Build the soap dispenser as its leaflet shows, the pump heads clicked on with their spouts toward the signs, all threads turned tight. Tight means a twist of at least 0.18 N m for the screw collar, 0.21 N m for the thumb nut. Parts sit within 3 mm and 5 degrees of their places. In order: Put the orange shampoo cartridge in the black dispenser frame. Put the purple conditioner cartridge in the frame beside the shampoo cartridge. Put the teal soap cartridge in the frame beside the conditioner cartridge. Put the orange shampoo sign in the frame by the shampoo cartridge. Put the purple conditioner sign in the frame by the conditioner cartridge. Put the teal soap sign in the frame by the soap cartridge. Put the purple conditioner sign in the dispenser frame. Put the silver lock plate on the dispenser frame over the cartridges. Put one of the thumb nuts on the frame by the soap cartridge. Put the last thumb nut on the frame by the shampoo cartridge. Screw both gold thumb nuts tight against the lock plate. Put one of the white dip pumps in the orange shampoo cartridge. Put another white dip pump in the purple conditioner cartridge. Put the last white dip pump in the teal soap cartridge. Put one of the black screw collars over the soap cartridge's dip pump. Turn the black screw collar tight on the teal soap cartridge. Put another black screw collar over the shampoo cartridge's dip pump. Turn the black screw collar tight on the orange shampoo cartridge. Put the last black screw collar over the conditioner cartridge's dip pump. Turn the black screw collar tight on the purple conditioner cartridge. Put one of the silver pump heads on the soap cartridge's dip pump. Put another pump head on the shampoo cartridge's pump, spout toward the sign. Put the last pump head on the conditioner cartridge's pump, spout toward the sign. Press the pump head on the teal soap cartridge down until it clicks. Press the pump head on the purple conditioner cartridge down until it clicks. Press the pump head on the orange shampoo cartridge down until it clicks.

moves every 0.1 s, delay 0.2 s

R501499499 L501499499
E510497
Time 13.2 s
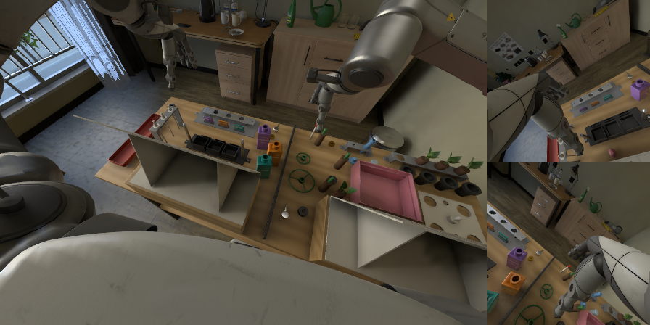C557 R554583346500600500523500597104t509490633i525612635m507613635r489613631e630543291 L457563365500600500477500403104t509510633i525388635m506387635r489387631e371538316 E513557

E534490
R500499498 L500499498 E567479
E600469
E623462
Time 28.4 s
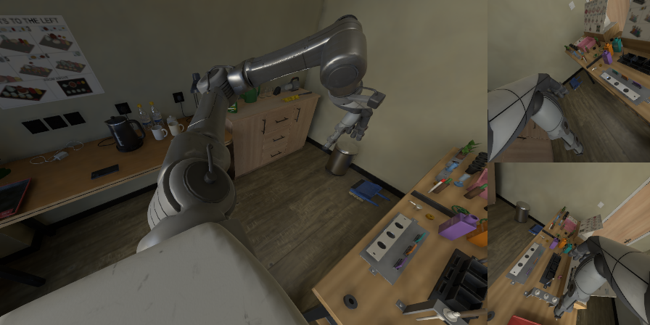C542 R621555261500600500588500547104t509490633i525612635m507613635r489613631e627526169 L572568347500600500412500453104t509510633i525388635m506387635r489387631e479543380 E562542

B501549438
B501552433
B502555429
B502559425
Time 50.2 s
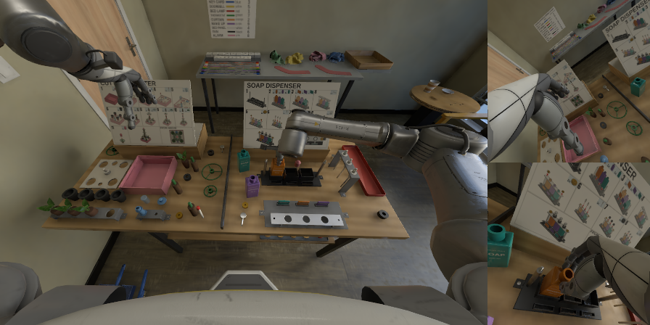C550 R539638368498600503529498596030t515526634i526572636m507573635r489546562e614569313 L428565351500600500499500400104t509510633i525388635m506387635r489387631e356540284 E500550

hold
Rr500500503
hold
Ri500499500
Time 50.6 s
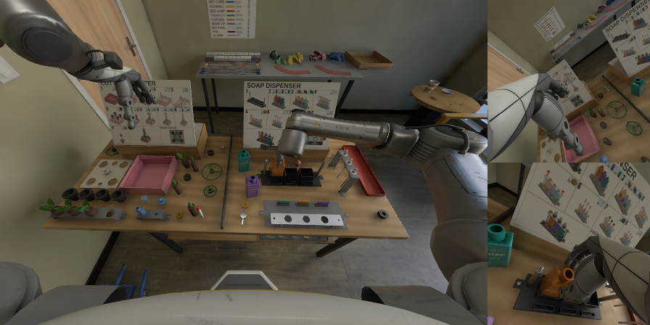C550 R539638368498600503529498596047t513519634i525582635m507582635r489544570e614569313 L428565351500600500499500400104t509510633i525388635m506387635r489387631e356540284 E500550

hold
R501497499
R501490499
R499481497
R490476490500499500500
R478475483499498499500
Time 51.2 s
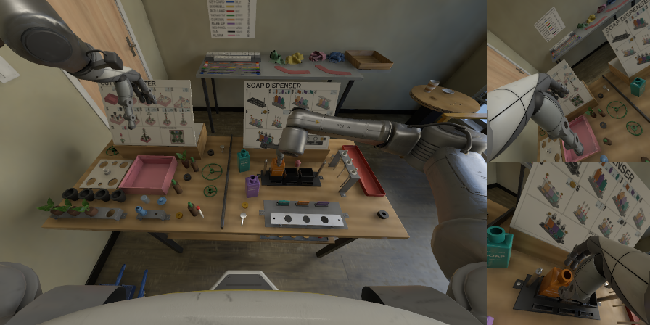C550 R539635368498600503529498596046t513519634i525581635m507582635r489544571e614568313 L428565351500600500499500400104t509510633i525388635m506387635r489387631e356540284 E500550

R467481474499498499500e477500515
R459487468499497499500e470507517
R456490465499497499500
R457491465498497499500
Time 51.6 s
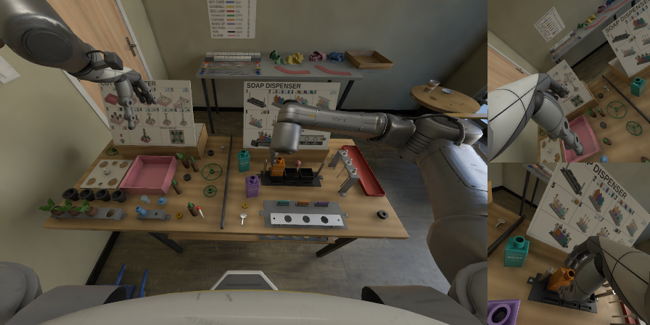C550 R528626360499600502526498596046t513519634i525581635m507582635r489544571e610565317 L428566351500600500499500400104t509510633i525388635m506387635r489387631e355540284 E500550

R462498469498497499500e460495519
R470506475e464487517
R484512486e477487511
R496515495
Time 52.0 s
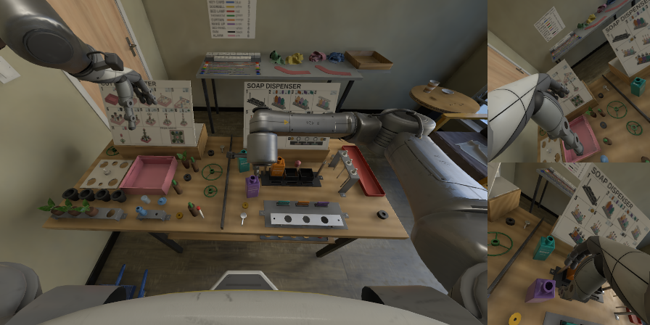C550 R511625346500600501522499598046t513519634i525581635m507582635r489544571e594566325 L428566351500600500499500400104t509510633i525388635m506387635r489387631e356540284 E500550

R502510499
hold
hold
hold
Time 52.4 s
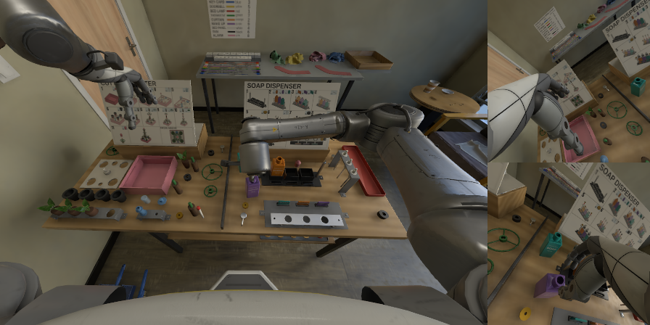C550 R508630344500600500522500598046t513519634i525581635m507582635r489544571e588563328 L428566351500600500499500400104t509510633i525388635m506387635r489387631e356540284 E500550

hold
hold
R501507499500499500500t501503500i500498500m500497500
R501514499t501505500i500496500m500496500
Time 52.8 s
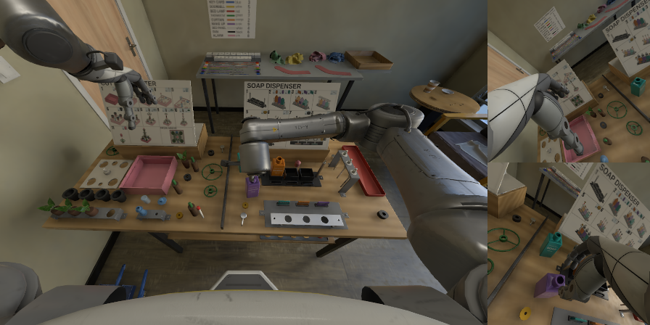C550 R508629344500600500522500598046t513519634i525581635m507582635r489544571e588563328 L428566351500600500499500400104t509510633i525388635m506387635r489387631e356540284 E500550

R501517499m500496500
R500516500t501504500i500496500m500496500
R501515499t501504500i500497500m500496500
R501513499i500497500m500496500
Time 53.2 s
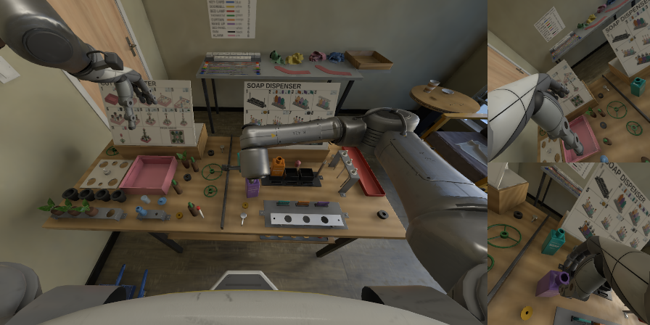C550 R508635344500600500521500598038t514524634i525578635m507578635r489544571e588566328 L428566351500600500499500400104t509510633i525388635m506387635r489387631e356540284 E500550

R501507499t501503500i500497500m500496500
R501502499t501503500i500497500m500496500
Rt501503500i500497500m500496500
Rt501503500i500497500m500496500
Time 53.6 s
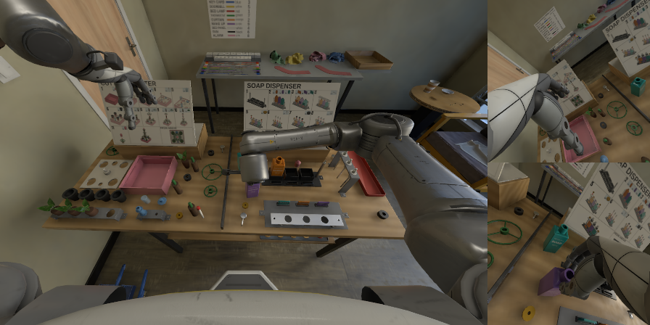C550 R508640344500600500521500598030t515528634i525574635m507573635r489544571e587569327 L428566351500600500499500400104t509510633i525388635m506387635r489387631e356540284 E500550

Rt501504500i500497500m500496500
Ri500497500m500496500
Rt500499500i500497500m500501500
Ri500497501
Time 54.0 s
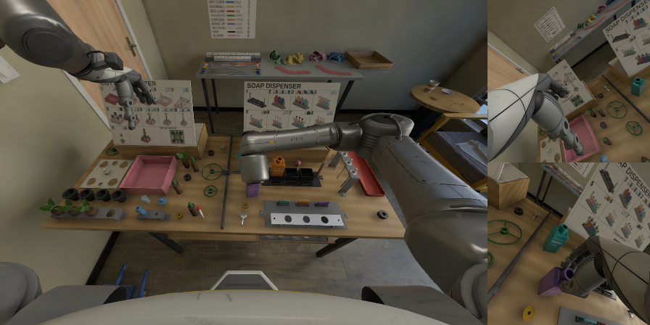C550 R508640344500600500521500598023t515530634i525570635m507569635r489544571e587570327 L428566351500600500499500400104t509510633i525388635m506387635r489387631e356540284 E500550

Ri500497501
Ri500496500
R501497499i500494499
R501488499t500502500i500498499
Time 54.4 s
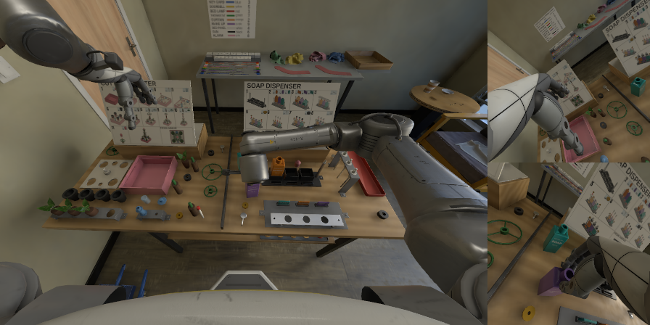C550 R508640344500600500521500598024t515529634i525567636m507570635r489544571e587570327 L428566351500600500499500400104t509510633i525388635m506387635r489387631e356540284 E500550

R501477499t501511498i499496499m500496499r500500499
R501462499t501516496i499494498m500493498r500500497
R501451499t501515496i499493498m500493498
R502444500t501513496i499493498m500493498r500500497e504468503
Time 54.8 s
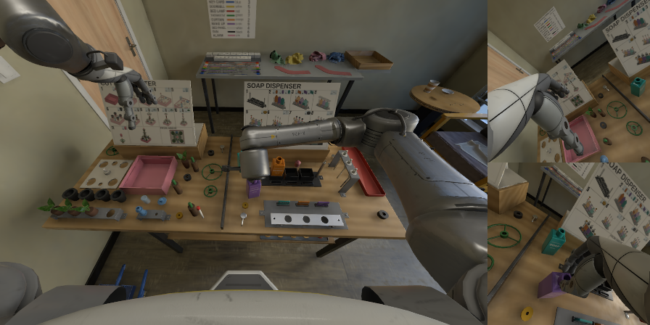C550 R508634344500600500521500598016t516534633i525563635m507569635r489544570e588566327 L428566351500600500499500400104t509510633i525388635m506387635r489387631e356540284 E500550

R505443501t498492503i501502502m500501502r500500503e507467501
R514446505499501500500t498493504i501501502m500499502e514468496
R524451510499503500500t499494503i501500501m500499502e521462492
R536461516500505500500t500502501i500496500m500496500r500500501e532459485
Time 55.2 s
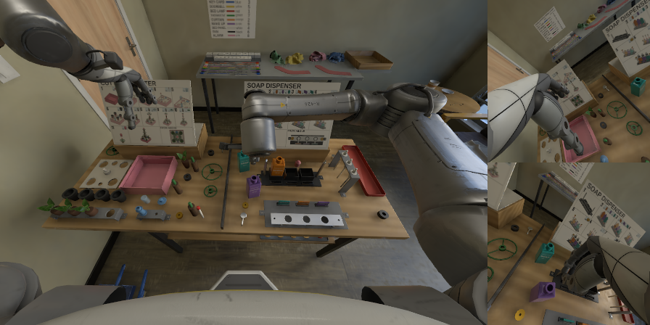C550 R510610345500600500521500598003t517542632i525559635m507563634r489544569e590552329 L428565351500600500499500400104t509510633i525388635m506387635r489387631e356539284 E500550

R544472520500506500500t501505500i500496500m500495500e538469480
R549482522500506500500m500495500e539485477
R551489524500506500500t501504500m500496500
R553498524500507499500t501504500m500497500
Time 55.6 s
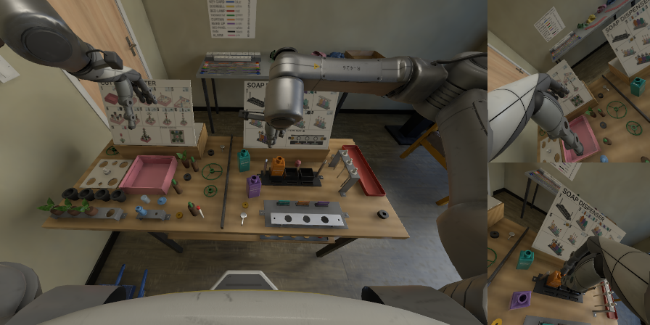C550 R525595352500600500528500596000t517541634i525556635m507559635r489544571e603537323 L428565351500600500499500400104t509510633i525388635m506387635r489387631e356540284 E500550

R552504523500507499500t500503500m500499500
R548515521500506500500t501511496i498494498m499495498r500500499
R542527519501505500500t502522490i497488495m499489494r500500497
R528541512501504500500t503524488i497487494m499488493
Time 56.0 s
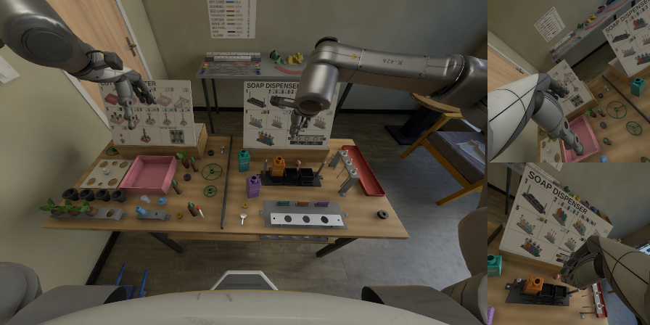C550 R547595363500600499537501593000t517544635i526556636m507556635r489544571e618535312 L428565351500600500499500400104t509510633i525388635m506387635r489387631e355540284 E500550

R514550506t501514494i498491496m500494497r500500497
R504551501t501504498i499496498m499500500r500500497
R500546499t500499500i499499500m499502501r500500497
R499534498t500499500m499502501r500500497
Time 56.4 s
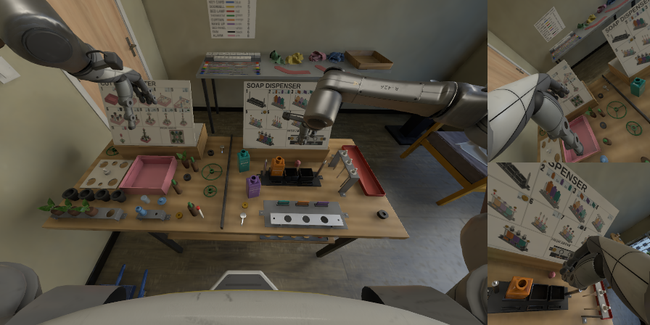C550 R557614368500600499542501591000t518547633i527555635m507552633r489544568e624543307 L428565351500600500499500400104t509510633i525388635m506387635r489387631e355540284 E500550

R500521498r500501497
R500509499r500501499
hold
Rr500500501
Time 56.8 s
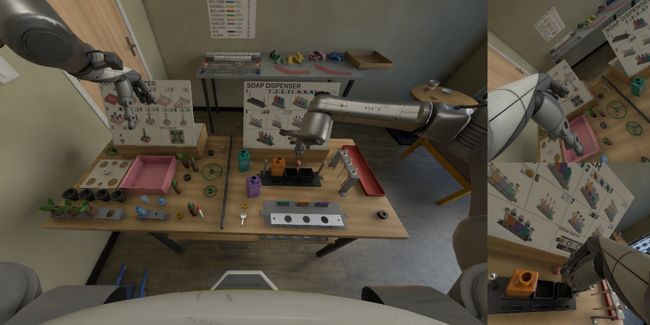C550 R558627368500600499542500591000t518545633i526555636m506553634r489544564e623552308 L428565351500600500499500400104t509510633i525388635m506387635r489387631e355540284 E500550

hold
Ri499498499m501500500r500500501
Rt500502500
hold
Rt500503500i499497499
R500499498i499497499
hold
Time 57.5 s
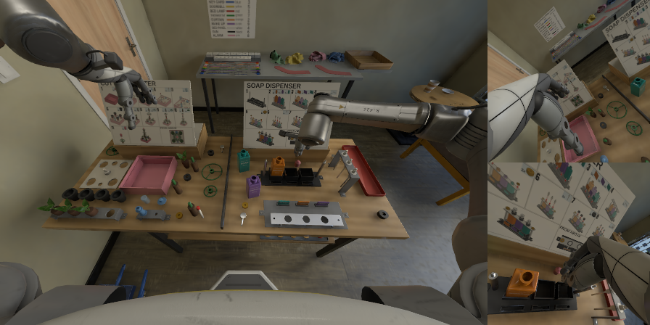C550 R557627368500600500542500591000t518545634i526555635m507554634r489545565e623552308 L428565351500600500499500400104t509510633i525388635m506387635r489387631e355540284 E500550

hold
hold
R491498494500499500500t500500499i499500500m500502501
R479497489500498500500t498490500i501510501m500512501r500499503
R466496482500496500500t496479500i501520501m501524501r500499505
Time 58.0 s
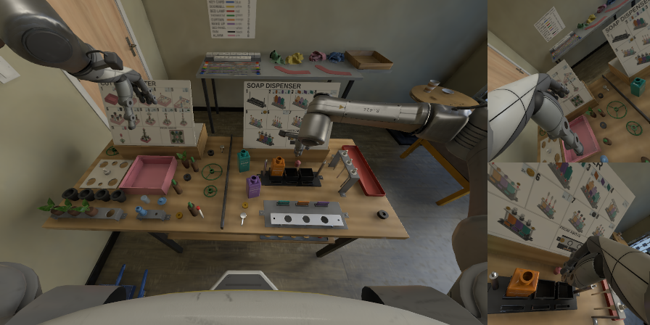C550 R557627368500600500542500591000t518545634i526555636m507554634r489545565e623552308 L428565351500600500499500400104t509510633i525388635m506387635r489387631e355540284 E500550

R456495477500494500500t496476500i500521499m500525500r500499505
R449494473500493500500t497483500i499518499
R446494472500493500500r500500502
R446494471500493500500
